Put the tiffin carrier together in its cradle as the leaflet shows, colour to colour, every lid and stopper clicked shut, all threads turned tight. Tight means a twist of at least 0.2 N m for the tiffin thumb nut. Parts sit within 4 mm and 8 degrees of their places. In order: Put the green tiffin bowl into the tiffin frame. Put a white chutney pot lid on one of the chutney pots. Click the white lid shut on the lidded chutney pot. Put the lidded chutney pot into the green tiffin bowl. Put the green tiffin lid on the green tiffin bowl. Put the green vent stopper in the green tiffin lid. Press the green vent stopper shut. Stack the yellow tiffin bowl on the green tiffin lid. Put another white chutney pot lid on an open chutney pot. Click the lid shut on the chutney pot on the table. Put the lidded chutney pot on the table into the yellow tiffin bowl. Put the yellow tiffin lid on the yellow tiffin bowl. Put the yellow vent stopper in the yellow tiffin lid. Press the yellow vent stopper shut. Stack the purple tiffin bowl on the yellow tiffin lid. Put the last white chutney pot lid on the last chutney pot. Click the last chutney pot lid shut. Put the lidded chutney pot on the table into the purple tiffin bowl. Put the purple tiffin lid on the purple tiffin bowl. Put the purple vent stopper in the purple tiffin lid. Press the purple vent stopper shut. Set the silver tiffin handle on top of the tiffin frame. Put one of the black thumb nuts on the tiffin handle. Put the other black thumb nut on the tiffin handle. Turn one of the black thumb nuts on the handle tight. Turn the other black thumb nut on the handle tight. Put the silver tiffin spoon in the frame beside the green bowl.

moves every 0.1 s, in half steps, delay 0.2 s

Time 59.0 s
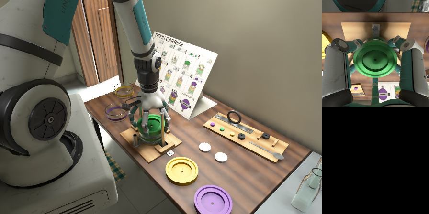C535 R486638419499600499529501596102t500440647i556481647m535547647r465547646l444480647e466485377

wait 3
R500500497t500527495i459512488m476468490r523467490l540512489
Rt500542487i442518473m465453475r534453475l557519474
R500502497t500545485i440519469m464451471r536451471l559520470
R500510497l559520470
R498516499i440518470m465451471
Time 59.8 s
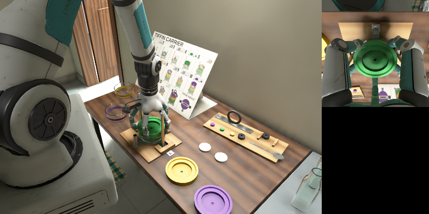C535 R486640419499600499529501596100t500441646i556481646m534546647r465546646l445480646e466486378

R498520499i441520470m464451470r537451470l558521470
R500524497
R500530497
R500532497
R500532497
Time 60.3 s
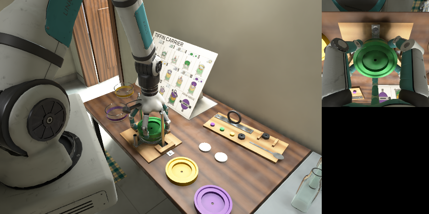C535 R486640419499600498529502596100t500441646i556482646m534547646r466546646l445481646e467487379

hold
hold
R500516497t500523496i466511492m479471492r521472492l534512492
R500502497t500501500i499500500m500500501r500500501l500500501
R498500496t500499500i500500501
Ri500501500m500501500r500501500l499500500
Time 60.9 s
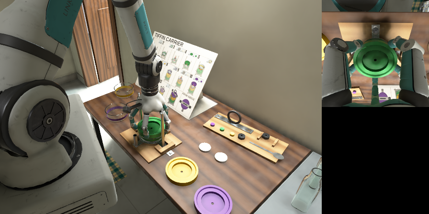C535 R486640419499600499529502596103t500440646i557481646m535548647r464547647l443480647e466487378

Rt500499500i500501500
Rm500500499r500500499
Rt500496500i503499500m502503500r498503500l497499500
R500498497t500493501i506498501m504505500r496506500l494499500
R500482497t500494501i507497501m504505500l493499500
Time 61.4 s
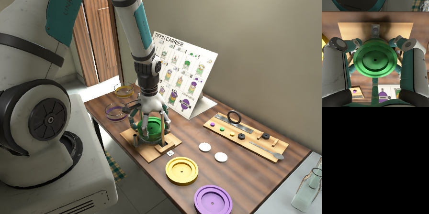C535 R486640419499600499529501596109t500437646i559481646m536551647r463550646l441479647e466486378

R500460497t500498501i503498501m502503500r498503500l496500500
R500434497t500501500m501501500r500501500l499500500
R498412499i499500500r501500500
R498398499
R500394497m500499500
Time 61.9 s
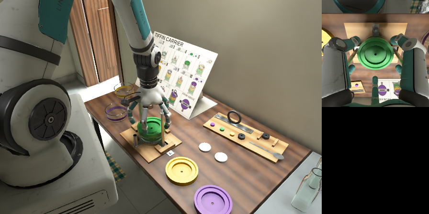C535 R486624419500600500529500596118t500434647i564479647m539554647r461554646l436479647e462479369

R501394498
R501400498
R498422499
R498446499
R498472499
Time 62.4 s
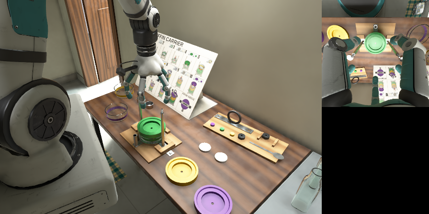C535 R486601419500600500529500596117t500434646i564479647m540554647r461554646l436479647e453469352

hold
hold
hold
hold
hold
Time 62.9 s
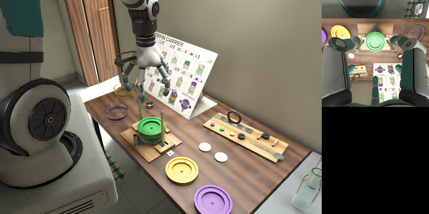C535 R486597419500600500529500596117t500434646i564479647m540554647r461554646l436479647e452468350

hold
R521506499500502500500t500503500i497501500m498498500r502497500l503501500
R544514500500504500500t500506500i494502500m496495500r504494500l507502500
R570522503500510500500t500510500i491503500m494492500r506491500l509503500
R590528504501514498500t500510500i489504500m493491500r507490500l511504500
R601534505501518498500i489504500m493491500r507490500l511504500
R604534505500522500500t500505500i489504500m493490500r507490500l511504500
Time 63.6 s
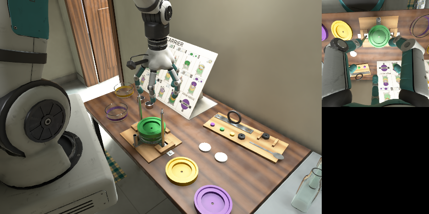C535 R500602420500600500535500594099t500443646i556482647m534547647r466546646l444482647e460472356

R606534506500524500500t500506500i489504500m493490500r507490500l511504500
R604534505500524497500t500509500i489504500m493490500r507490500l511504500
R604534505500524497500t500511500i488504500m493490500r507491500l512504500
R604534505501524498500t500511500i488504500m493490500r507491500l512504500
R603538504501524498500t500511500i488504500m493490500r507491500l512504500
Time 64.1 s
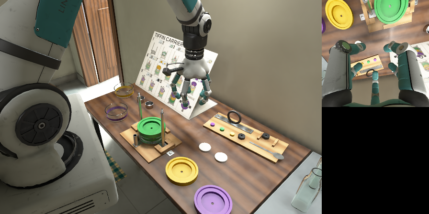C535 R532613422499600499556501583066t500456647i538488647m523532647r477531647l462488647e477483366

R597546504501524498500t500511500i488504500m493490500r507490500l511504500
R584558504500520497500t500511500i488504500m493490500r507490500l511504500
R567568503500516497500t500512500i494502500m496495500r504494500l508502500
R541564500501512498500t500512500i494502500m496495500r503496500l506502500
R518548500501506498500t500503498i493502497m496494497r504495497l506502497
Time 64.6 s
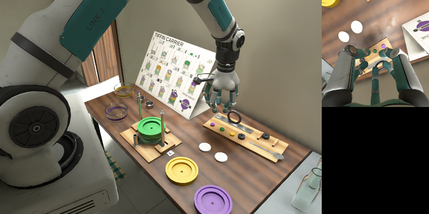C535 R555629424499600499571501570034t500473647i523493647m515520647r486519647l477493647e494500372

R504524498t500514492i475508486m484479486r515479486l524508486
R498506499501502498500t500502500i498500500m499499500r501498500l502500500
Rt500507498i491503496m495493496r505493496l509502496
Rt500516491i481507484m488483484r512484485l519507485
Rt500496502i507498503m504506503r496506503l493498503
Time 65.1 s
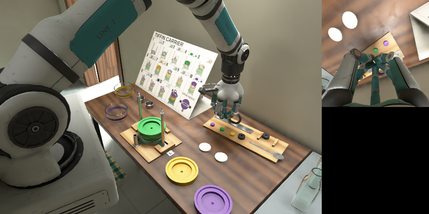C535 R556634424500600500573501569014t500482644i512495643m508511643r492511643l487495643e497505373

Rt500494505r494509506
Rt500493505i513497507m507509506
Ri507499503m503505503
hold
Rl499500501
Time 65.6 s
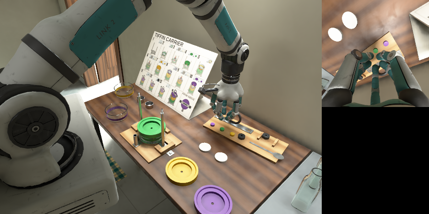C535 R556634424500600500573500569025t500479647i519494646m512517647r488516647l481493646e497505374

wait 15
R501516498
R501536498
R500556500
R498564499
R498552499
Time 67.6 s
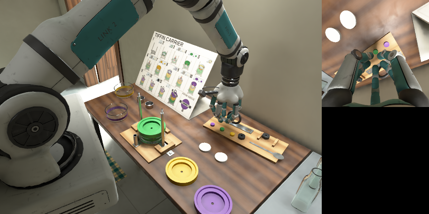C535 R557641424500600499573501569025t500479647i520494646m512517647r488517647l480493647e499510375

R500534497
R498516496
hold
hold
Rt500504500i497501500m498497500r502497500l503501500
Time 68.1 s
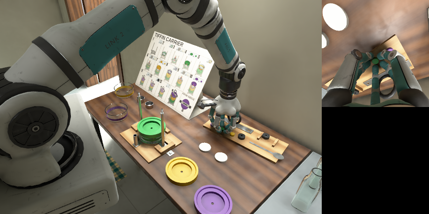C535 R557650424500600500573501569025t500480647i520494646m512517647r488516647l481493647e501515377

Rt500505500i495501500m497496500r503496500l505502500
Rt500505500
Rt500505500i495501500m497495500r503496500l505502500
Rt500505500i495502500m497496500r503496500l505502500
Rt500502498i497501498m498497498r502497498l503501498
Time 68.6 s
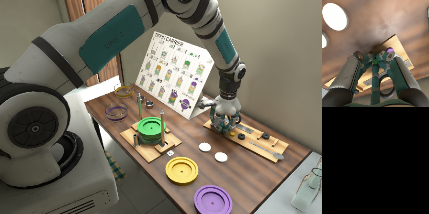C535 R557650424500600500573500569015t500485647i515495647m509513647r491513647l485495647e501515377

Rt500504497i495502496m497495496r504495496l506502496
hold
Rr503496497l505502497
Rt500503498
hold
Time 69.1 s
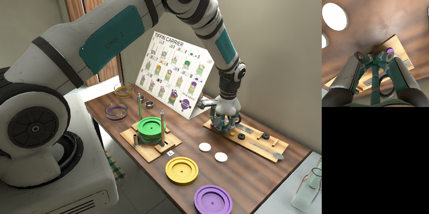C535 R557650424500600500573500569013t500486646i514495646m509512646r492512646l486496646e501515377

hold
R498476499
R497452497500498500500
R484428497501494498500
R465414495500488500500
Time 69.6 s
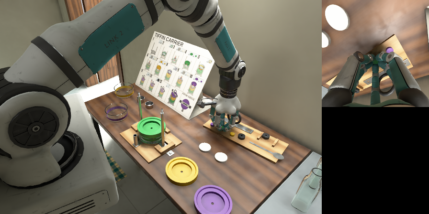C535 R557645424500600500572500569013t500485646i514495646m509512646r492512646l486496646e500512376

R438414493500484500500
R417428491500482500500
R404442491500480500500
R398452492499476502500
R397458491499476502500i496502498m496496497l505500497
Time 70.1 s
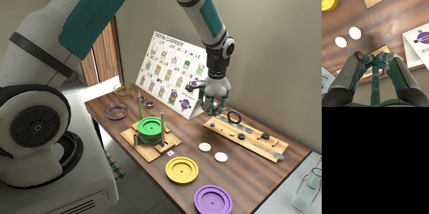C535 R539625423501600500561499579013t500485646i514495646m509512646r492512646l486496646e486492371

R395458489499476502500
R395456489500476503500
R397458491502476501500
R397458491500478500500
R397460491499480502500
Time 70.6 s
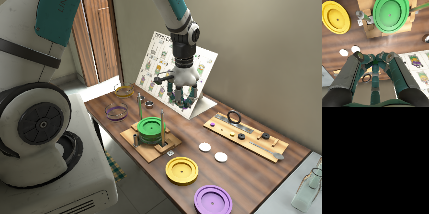C535 R511614421501600500542499591013t500485646i514495646m508512646r491512646l486495646e468478364

R405468490499484502500
R417482491499488502500
R444510493i496501498l504502498
R473538496500496503500
R491550498
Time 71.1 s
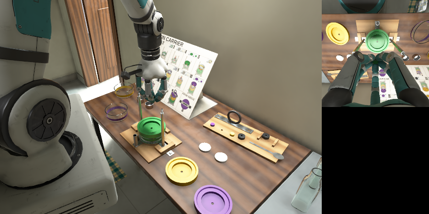C535 R487610419501600499529500596013t500485646i514495646m508512646r491512646l486495646e456471358

R498546499
R500526497
hold
R500498497
hold
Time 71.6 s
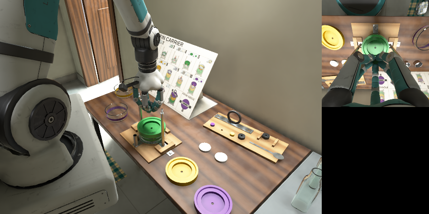C535 R486618419500600500528500596013t500485646i514495646m508512646r491512646l486495646e459475363

hold
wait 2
R500518497
R498540499
R500562500
R500574497
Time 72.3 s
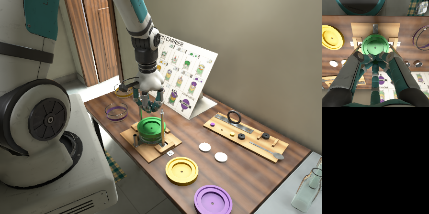C535 R486623419500600500528501596013t500485646i514495646m508512646r491512646l486495646e460477367

R498566496
R500548497
R500530497
R500518497
R498508499
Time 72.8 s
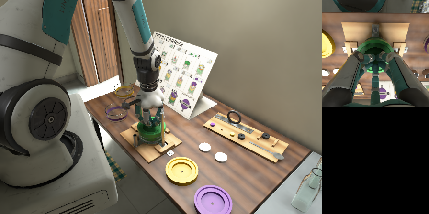C535 R486638419500600499528501596013t500485646i514495646m508512646r491512646l486495646e466485377

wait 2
Rt500503499i497501499m498497498r502496498l504501498
Rt500501500i499501500m499499500r501499500l501500500
Rt500499500i501500500m500501500r500501500l499500500
Rm500501500r500501500
Rt500499500m501501500r499501500l499500500
Rt500499500i501499500l499500500
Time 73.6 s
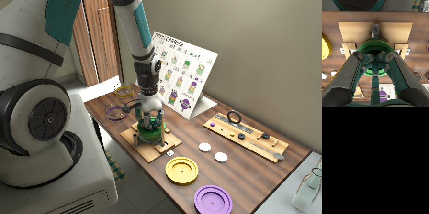C535 R486639419500600500528500596016t500484646i515495646m509513646r491513646l485495646e466486378

Rt500497500i503499500m502502500r498502500l497499500
hold
Ri501500500m501501500l498499500
Rr500501500
R500496497
R500484497
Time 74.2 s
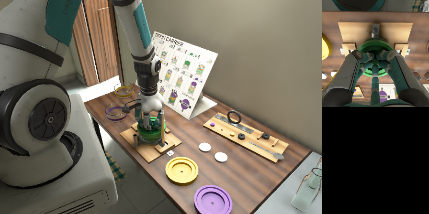C535 R486640419500600500528500596021t500481646i517494646m511515646r489515646l482494646e466486378

R500476497i501500500m500501500r499501500
R500480497m501501500l499500500
Rt500499500i502500500
hold
hold
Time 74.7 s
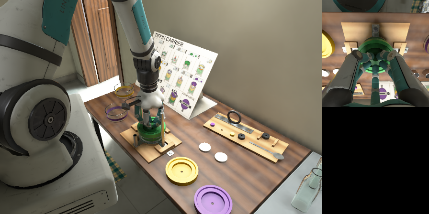C535 R486636419500600500528500596022t500481646i518494646m511516646r489516646l482494646e465484375

Rt500501500i500500501m499499500r501499500l501500500
Rt500504500i497501500m498497500r502496500l504501500
Ri496501500
Rt500504500i495502500m497497500r503496500l504502500
Rt500504500i496501500m497496500r503496500l504502500
Rt500504500i496501500r503496500l504502500
Rt500504500i495502500m497496500r503496500l505501500
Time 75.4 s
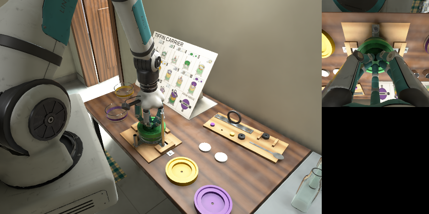C535 R486636419500600500528500596013t500485646i514495647m509512646r491512647l486495646e465484376

Rt500504500i495502500m497496500r503496500l505501500
Rt500505500i495502500m497496500r504495500l505502500
Rt500505500i494502500m496495500r505494502l506502500
Rt500506499i492502501m495493501r505494501l508503501
Rt500503498i491502500r505493498l509503500
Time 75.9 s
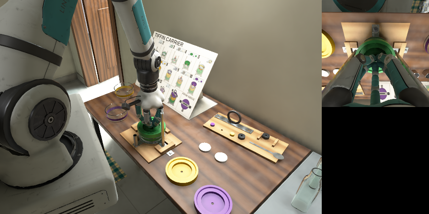C535 R486636419500600500528500596006t500489648i511497648m507509648r494509650l489496649e465484376

R500500497t500507496i490503494m494492494r508489494l510503494
R500508497t500508496m494492492l510503493
R498518499
R498524499t500507497r507490495
R500532497m495493495
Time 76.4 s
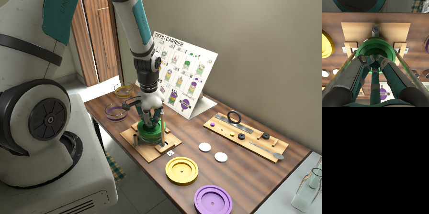C535 R486637419500600500528500596003t500490648i510497649m506508649r495507651l490496650e465485376

Rt500516491i479508486m487483486r516479486l522508485
R498530496t500525483i467512473m479473474r524468472l534513472
Rt500529478i461514465m476469466r527463464l540515464
Rt500528479
R498528496i462513466m476471467r525466466l539514465
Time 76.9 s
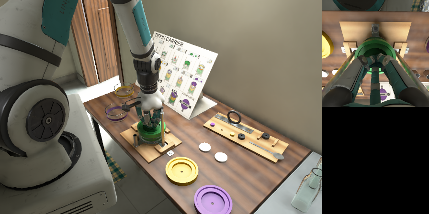C535 R486638419500600500528500596000t500492647i509496648m507506648r497503649l491496649e466485377

R498512496t500518486i473510477m482479478r518476478l528511476
R498490496t500499495i495503492m496498493r502498493l505503491
R498452496t500485499i512497498m507513499r489515498l487497497
R498412496t500484501i514496499m508514500r487519499l486496498
R499392494r489515499
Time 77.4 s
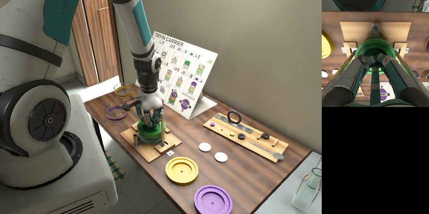C535 R486636419500600499528501596001t500490645i510496646m507507646r497504649l490496647e464482374

R500388497
R500392500
R498398499
R500418497
R501444498
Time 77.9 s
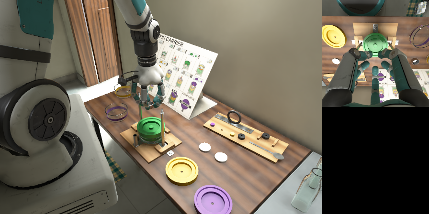C535 R486605419500600500528500596034t500475647i523492646m515520647r485520646l477492646e454470354

R501472498
hold
hold
hold
hold
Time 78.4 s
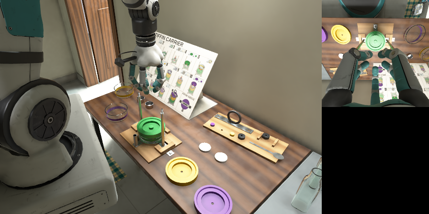C535 R486597419500600500528500596034t500475647i523492646m515520647r485520646l477492646e452468350

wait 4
R491504514t500497500i503499500m502503500r498502500l497499500
R482508534t500493500i507498500m504505500r496505500l493498500
R473516558t500490500i510497500m506508500r495508500l490497500
R466522573t500489500i511497500m507509500r494509500l489497500
R462524585t500489500i512497501m507510500r493510501l489497501
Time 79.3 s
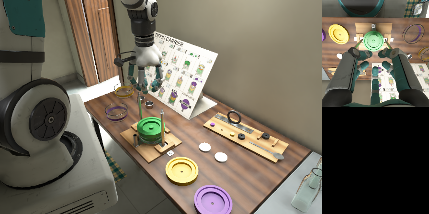C535 R483599427500600499528501596044t500469647i528490646m518524647r482524646l471490646e453470356

R459524588t500489499i512496500m507510499r493510500l488496500
R459524588t500489500i512496500m507510500r493510500l488496500
R459524588t500488500i512496500m507510500r493510500l488496500
R459526591t500488500i512496500m507510500r493510500l488496500
R459526591503502500500t500488500i511496500m507510500r492510500l488496500
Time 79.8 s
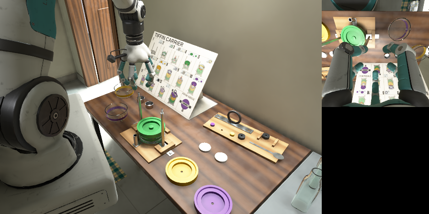C535 R474606449500600499528501596075t500454647i543486647m527537646r474537647l457486646e453480375

R459524588t500489500i511496500m507510500r492510500l488496500
R459524588t500491500i509497500m506508500r494508500l491497500
R458524590
R459526591
R461526589
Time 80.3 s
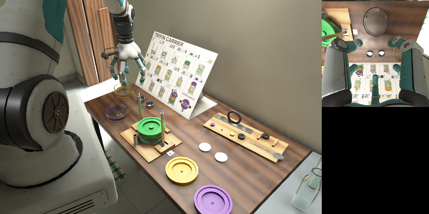C535 R463613474500600499529501596108t500437647i559481647m536550647r463550647l441481647e449495392

R460530586
R463536581
R467544569
R479542545
R489536522
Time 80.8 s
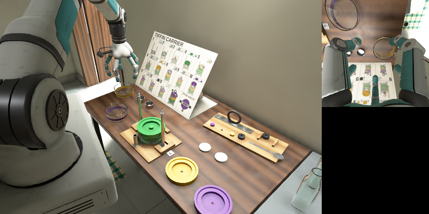C535 R452623498500600499529501596111t500436647i560480647m537551647r463551647l439480647e445519407

R495520506
hold
hold
hold
hold
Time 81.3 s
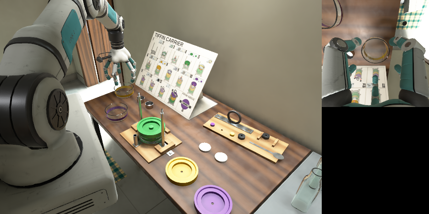C535 R450629503500600500529500596111t500436647i560480647m537552647r463551647l439480647e445525409

hold
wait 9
R500514497
R500534500
R500556500
R500566497500500500500
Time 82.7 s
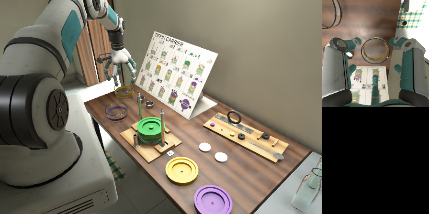C535 R450633503500600500529500596111t500436647i560480647m537552647r463551647l439480647e445528410

R500558497
R500542497
R500520497
hold
hold
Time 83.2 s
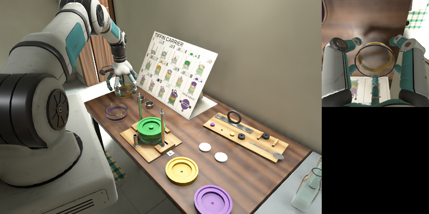C535 R450647503500600500529500596111t500436647i560480647m537552647r463551647l439480647e445537412

hold
Rt500502500i499501500m499499500r501499500l502501500
Rt500506500i495502500m497496500r503496500l505502500
Rt500509500i492503500m495493500r505493500l508503500
Rt500511500i490503500m493491500r506491500l510503500
Rt500511500i489503500m493490500r507491500l511503500
Rt500502500i497501500m498497500r502498500l503501500
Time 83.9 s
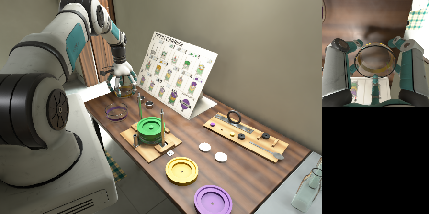C535 R450647503500600500529500596094t500446647i553483647m532545647r467545647l448483647e445537412

Rt500506499i491503499m494492499r506492499l509503499
Rt500511498i484505497m490486497r510486497l516505497
Rt500513497i481506496m488483496r512483496l519506496
Ri482506496m488484496r512484496
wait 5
R498494496
hold
hold
hold
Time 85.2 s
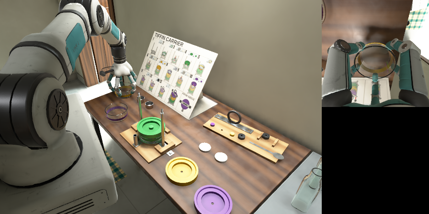C535 R450647503500600500529500596090t500448646i550484646m531543647r468543647l450484647e445537412

R498476499
R500454497
R500424497
R500404497
R501392496
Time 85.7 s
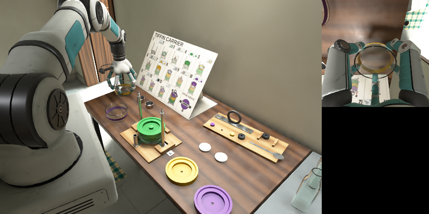C535 R450638503500600500529500596090t500448646i550484646m531543647r468543647l450484647e445530411

R503392487
R511396470
R519404451
R529424430
R534446414
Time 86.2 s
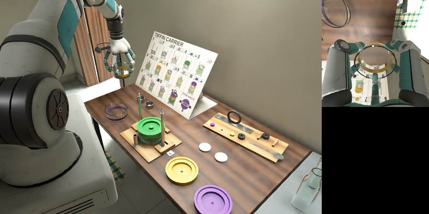C535 R453611498500600500529500596090t500448646i550484646m531543647r468543647l450484647e446509402

R540466404
R540476401
R543480400
R541480399
R541482399
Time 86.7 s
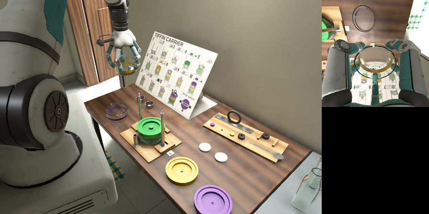C535 R462602475500600500529500596090t500448646i550484646m531543647r468543647l450484647e449487385

R541482399
R543480400
R543480400
R543482400
R541484399
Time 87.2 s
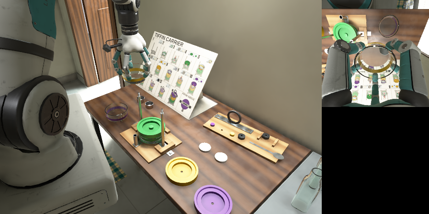C535 R474598448500600500529500596090t500448646i550484646m531543647r468543647l450484647e452474366

R540486404
R538492409
R529502430
R518510453
R508508478m487485496r512485496l517507496
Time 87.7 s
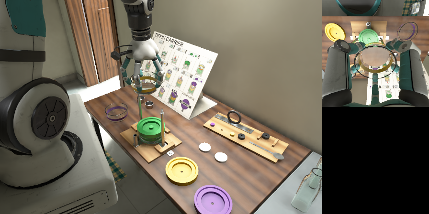C535 R485595423500600500529500596090t500448646i550484646m531543647r468543647l450484646e452468350

hold
R500498497
hold
hold
hold
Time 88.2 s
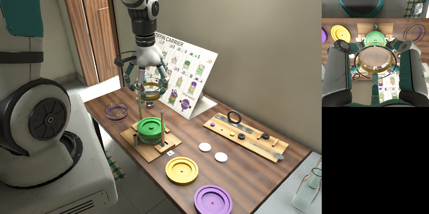C535 R486597419500600500529500596090t500448646i550484646m531543647r468543647l450484646e452468350

hold
hold
hold
R500498497
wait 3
R500516497
R500538497
R498562499
R498580499
